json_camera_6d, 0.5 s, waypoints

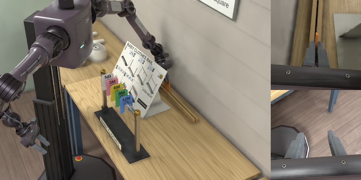R -423 271 1825, 64 66 40, -6 56 -82, 46. L 200 -60 2454, 30 95 -10, -90 25 -37, 3. Base. Camera 1430, 0 -83 -56
{"right": {"position": [-0.423, 0.271, 1.825], "rotation": [0.766, -0.503, -0.400, -0.061, 0.563, -0.824], "gripper": 0.046}, "left": {"position": [0.200, -0.060, 2.454], "rotation": [0.323, -0.206, -0.924, -0.896, 0.247, -0.368], "gripper": 0.003}, "base": [0.000, 0.000, 0.000]}

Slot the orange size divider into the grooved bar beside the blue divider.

{"right": {"position": [-0.423, 0.271, 1.825], "rotation": [0.766, -0.503, -0.401, -0.061, 0.564, -0.823], "gripper": 0.046}, "left": {"position": [0.206, -0.118, 2.372], "rotation": [0.283, -0.174, -0.943, -0.921, 0.225, -0.318], "gripper": 0.005}, "base": [0.000, 0.000, 0.000]}
